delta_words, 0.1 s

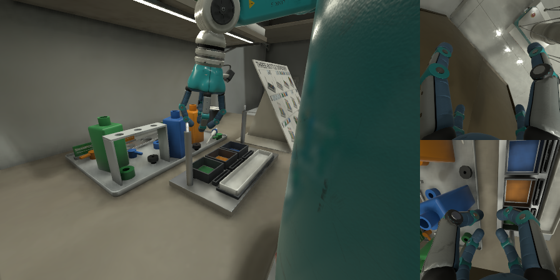R -21 103 391, -15 98 11, 13 13 -98, 31, tips 0 -22 123, 22 0 123, 0 22 123, -22 0 123. L -444 -59 -293, 0 100 0, 51 0 86, 126, tips 0 73 123, 73 0 123, 0 -73 123, -73 0 123. Base. Head -60 20. Camera 218, 0 35 94, 100 0 0

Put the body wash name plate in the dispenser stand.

R left 49 up 16 away 5 tipaway 3 tipleft 3 close 1t500500500i500500500m500500500r500500500 L right 0 B500500500
